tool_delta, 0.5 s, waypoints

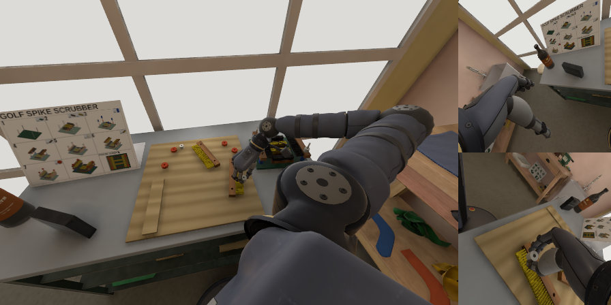R 59 506 371, 0 100 0, -84 0 -54, 15, tips 15 31 125, 23 60 125, 6 61 126, -10 41 58, -21 41 52. L -463 141 -108, 0 100 0, 79 0 -61, 96, tips 15 12 123, 21 -106 124, 4 -106 125, -13 -107 122, -28 -104 102. Base. Head -52 44. Camera 603, 0 70 71, 100 0 0

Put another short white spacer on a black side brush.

R421408460500500529485t500512496i499495498m500493497r499501498l500500499 L500500500 B500500500
